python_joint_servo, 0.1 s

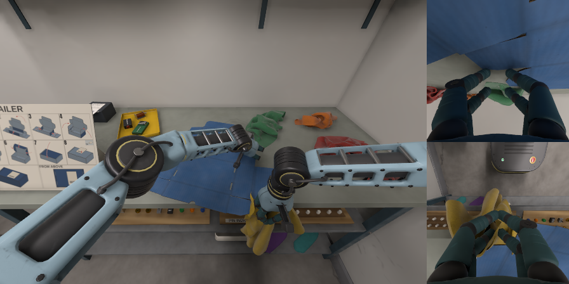R joints 113 50 -122 129 -88 70 164, 363 -162 846, 1 0 -100, -1 100 0, 0, tips 19 -4 132, 19 6 133, -19 6 133, -19 -12 132. L joints 91 -14 -118 45 -90 33 124, 640 -163 849, 53 -40 -75, 58 81 -2, 24, tips 18 20 132, 19 -20 131, -19 -20 132, -19 20 131. Torso joints 620. Base. Camera 136 0 1329, 76 0 -65, 0 -100 0
right.servo_j([1.967, 0.874, -2.129, 2.251, -1.536, 1.216, 2.859])
right.gripper.move(0.000)
right.move_thumb(0.019, -0.004, 0.132)
right.move_index(0.019, 0.006, 0.133)
right.move_middle(-0.019, 0.006, 0.133)
right.move_ring(-0.019, -0.012, 0.132)
left.servo_j([1.596, -0.241, -2.068, 0.779, -1.564, 0.570, 2.156])
left.gripper.move(0.024)
left.move_thumb(0.018, 0.020, 0.132)
left.move_index(0.019, -0.020, 0.131)
left.move_middle(-0.019, -0.020, 0.132)
left.move_ring(-0.019, 0.020, 0.131)
torso.move(0.620)
base.move(0.000, 0.000, 0.000)

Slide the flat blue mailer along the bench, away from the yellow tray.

right.servo_j([1.967, 0.874, -2.130, 2.253, -1.529, 1.220, 2.855])
right.move_thumb(0.019, 0.009, 0.125)
right.move_index(0.019, -0.016, 0.122)
right.move_middle(-0.019, -0.016, 0.121)
right.move_ring(-0.019, 0.008, 0.123)
left.servo_j([1.574, -0.263, -2.082, 0.739, -1.574, 0.567, 2.151])
left.gripper.move(0.025)
left.move_index(0.019, -0.021, 0.134)
left.move_middle(-0.019, -0.021, 0.131)
left.move_ring(-0.019, 0.021, 0.131)
